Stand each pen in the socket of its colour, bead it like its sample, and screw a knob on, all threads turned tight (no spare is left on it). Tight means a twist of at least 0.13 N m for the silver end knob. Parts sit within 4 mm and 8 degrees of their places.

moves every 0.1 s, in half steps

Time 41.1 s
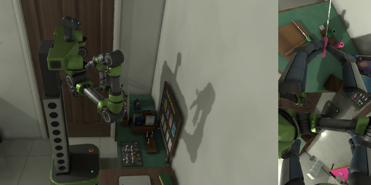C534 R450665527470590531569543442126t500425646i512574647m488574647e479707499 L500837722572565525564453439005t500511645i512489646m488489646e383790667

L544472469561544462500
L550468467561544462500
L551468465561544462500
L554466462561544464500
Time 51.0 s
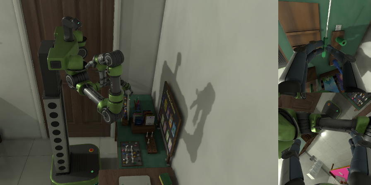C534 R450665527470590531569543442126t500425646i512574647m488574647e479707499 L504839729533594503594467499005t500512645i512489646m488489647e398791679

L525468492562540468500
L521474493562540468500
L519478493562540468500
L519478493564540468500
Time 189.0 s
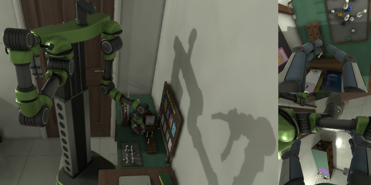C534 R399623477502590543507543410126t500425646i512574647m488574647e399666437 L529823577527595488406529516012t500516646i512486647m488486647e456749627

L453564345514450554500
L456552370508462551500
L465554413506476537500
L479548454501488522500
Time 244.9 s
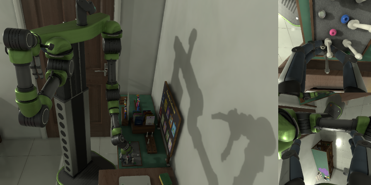C534 R399623477502590543507543410126t500425646i512574647m488574647e399666437 L505855534500600498600500508013t500516646i512486646m488486646e470747601

Lt500495500i500504500m500504500
hold
Lt500494500i500505500m500504500
L497502503t500493499i500505500m500504500
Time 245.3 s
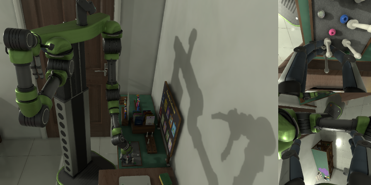C534 R399623477502590543507543410126t500425646i512574647m488574647e399666437 L506855534501600498600500508007t500514647i512490647m488489646e470747601

Lt500493499i500505500m500504500
Lt500497499i500501500m500502500
Lt500496498i500501499m500501499
Lm500500499
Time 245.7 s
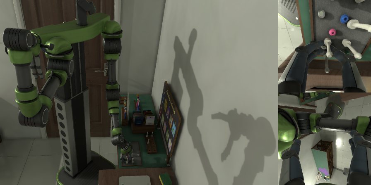C534 R399623477502590543507543410126t500425646i512574647m488574647e399666437 L505855534501600498600500508005t500513646i512491647m488490647e470747601

L497496503
L497480503
L498464504
L498452504
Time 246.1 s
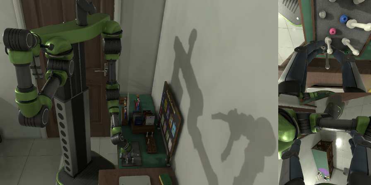C534 R399623477502590543507543410126t500425646i512574647m488574647e399666437 L505852534500600498600500508005t500512646i512490647m488489646e469747603

L498438504
L499420502
L501404507502498501500
L502392516506496501500
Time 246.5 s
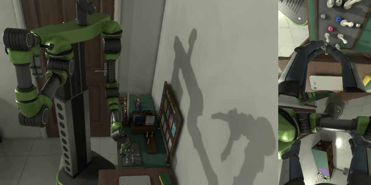C534 R399623477502590543507543410126t500425646i512574647m488574647e399666437 L505840534500600498600500508005t500512646i512490647m488489646e467749610

L506392546514488502500
L512400588524480504500
L520412626533468505500
L532420649533460503500
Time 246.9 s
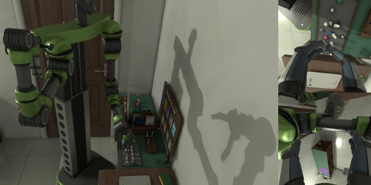C534 R399623477502590543507543410126t500425646i512574647m488574647e399666437 L507824548498599510598500520005t500512646i512490647m488489646e465750618

L541426659531454498500
L548432662527450494500
L551438665523446488500
L553442666518442484500
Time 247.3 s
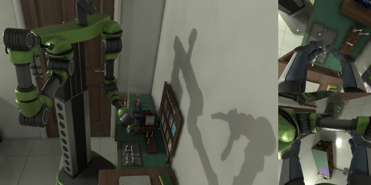C534 R399623477502590543507543410126t500425646i512574647m488574647e399666437 L515813573496597522589493545005t500512646i512490647m488489646e462749627

L551446670515438480500
L547450670515434476500
L541454674516432474500
L538458675514430471500
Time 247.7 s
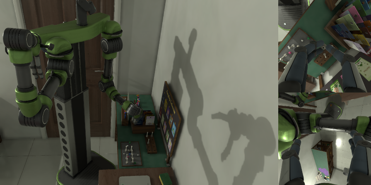C534 R399623477502590543507543410126t500425646i512574647m488574647e399666437 L522805599499596528567480571005t500512646i512490647m488489646e454748634

L531462677514428471500
L524468678514424471500
L517476679514424471500
L512484679514422471500
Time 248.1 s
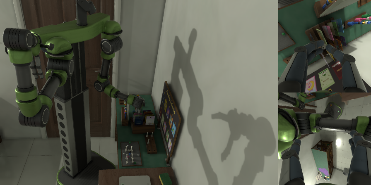C534 R399623477502590543507543410126t500425646i512574647m488574647e399666437 L526800626500594534530468590005t500512646i512490647m488489646e446747633

L508494680514422473500
L503506680510422476500
L501518681507422479500
L500528683503424482500
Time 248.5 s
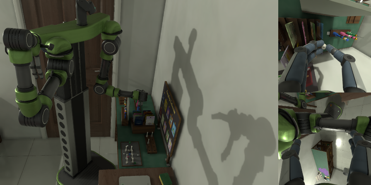C534 R399623477502590543507543410126t500425646i512574647m488574647e399666437 L527801653497593537487463592005t500512646i512490647m488489646e445748625

L499538685498428484500
L501544685493432486500
L501546685484440487500
L502542688477446488500
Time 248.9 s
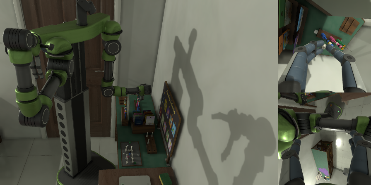C534 R399623477502590543507543410126t500425646i512574647m488574647e399666437 L527808681491595529453470583005t500512646i512490647m488489646e458749620

L499534689473458486500
L498520693470468485500
L493506689468478484500
L490492685470488483500
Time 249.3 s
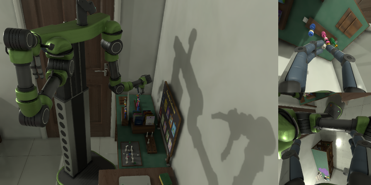C534 R399623478502590543507543410126t500425646i512574647m488574647e399666437 L527811709495599511437489577005t500512646i512490647m488489646e475749631

L490494661476494485500
L490506624483498488500
L494516580
L497514542
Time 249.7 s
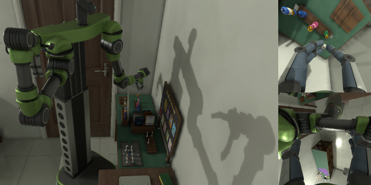C534 R399623478502590543507543410126t500425646i512574647m488574647e399666437 L526812728501600501436500576005t500512646i512490647m488489646e484744646

hold
hold
hold
hold
